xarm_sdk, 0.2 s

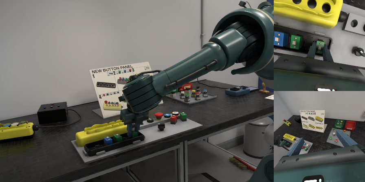R 427 -274 434, 82 35 -44, 39 -92 -1, 110. L 463 327 42, 30 -5 -95, -15 -99 0, 23. Base. Camera -307 857 459, 78 -57 -24, -60 -79 -7
right.set_servo_cartesian([426.8, -274.1, 434.1, -179.0, -63.8, 22.1])
right.set_gripper_position(850)
left.set_servo_cartesian([463.3, 326.6, 42.4, 180.0, -17.6, -8.6])
left.set_gripper_position(176)
base.move(0.0, 0.0, 0.0)

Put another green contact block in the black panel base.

right.set_servo_cartesian([428.0, -273.5, 434.6, -179.1, -63.7, 22.1])
left.set_servo_cartesian([463.4, 326.7, 46.4, 179.8, -17.1, -8.6])
left.set_gripper_position(93)
base.move(0.1, 0.0, 0.0)
